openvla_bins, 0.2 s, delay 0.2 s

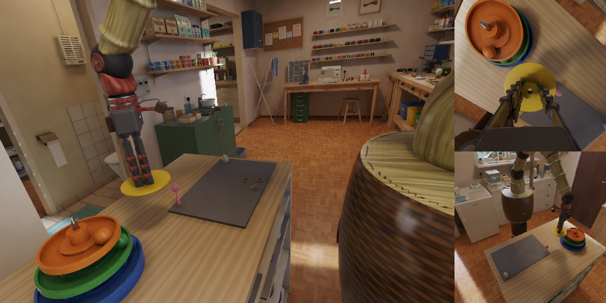R -220 60 586, 11 92 38, -25 -34 91, 37. Base. Camera 458, -10 -92 -37

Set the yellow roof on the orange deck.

102 135 101 126 118 124 54 128 128 128
